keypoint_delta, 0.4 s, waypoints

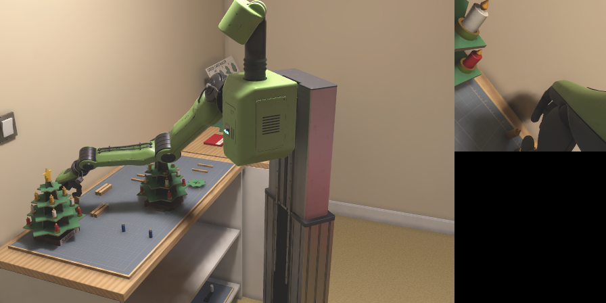R -613 884 1719, -2 96 29, -97 -9 22, 13, tips 18 27 107, 17 67 108, 6 44 74, -10 40 66. Base. Camera 949, 0 38 92, 100 1 0

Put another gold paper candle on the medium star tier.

R483516506515498494524503495t500500500i500500500m500500499r500500500 B500500500
